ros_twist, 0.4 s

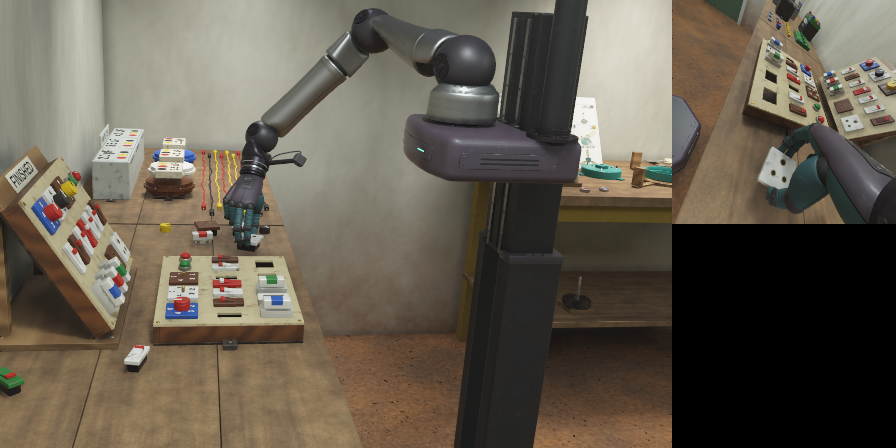R 441 -237 49, 0 0 -100, 39 92 0, 49, tips 15 13 124, 23 76 126, 7 77 126, -10 40 60, -21 40 54. Base. Camera 549 1355 559, -18 -94 -28, -98 17 6

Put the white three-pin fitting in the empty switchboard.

twist: {linear: {x: -0.011, y: 0.074, z: 0.055}, angular: {x: 0.00, y: 0.00, z: -0.65}}
gripper: {position: 0.034}
thumb: {thumb_x: 0.000, thumb_y: 0.000, thumb_z: 0.000}
index: {index_x: 0.000, index_y: 0.000, index_z: 0.000}
middle: {middle_x: 0.000, middle_y: 0.000, middle_z: 0.000}
ring: {ring_x: 0.000, ring_y: 0.002, ring_z: -0.003}
little: {little_x: -0.002, little_y: 0.002, little_z: -0.006}
cmd_vel: {linear: {x: 0.000, y: 0.000}, angular: {z: 0.000}}
